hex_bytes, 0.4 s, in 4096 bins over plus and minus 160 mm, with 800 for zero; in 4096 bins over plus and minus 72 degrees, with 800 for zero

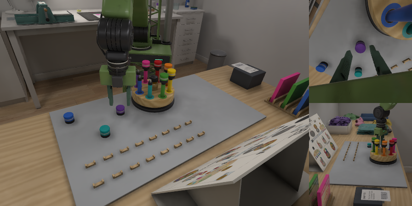R -102 390 547, 0 100 0, 100 0 6, 49. Base. Camera 442, 3 57 82, 100 -6 0

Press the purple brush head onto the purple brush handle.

806802932800800800929800800800
